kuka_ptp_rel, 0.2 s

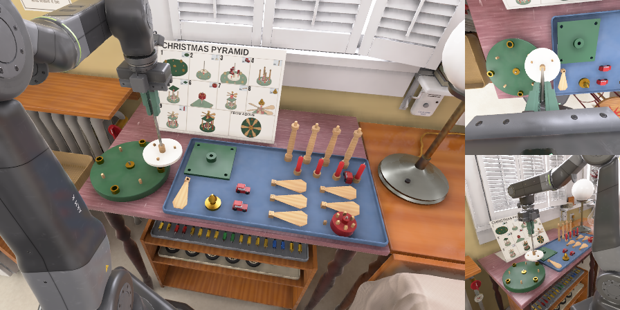R joints -36 17 81 0 83 12, 442 199 225, 0 -1 -100, 41 -91 0, 7. Torso joints 310. Base. Camera 61 -282 643, 60 38 -70, 54 -84 1

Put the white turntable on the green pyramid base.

PTP_REL {A1 -7.21, A2 -0.77, A3 0.78, A4 0.04, A5 -0.04, A6 7.21}
GRIP(0.0)
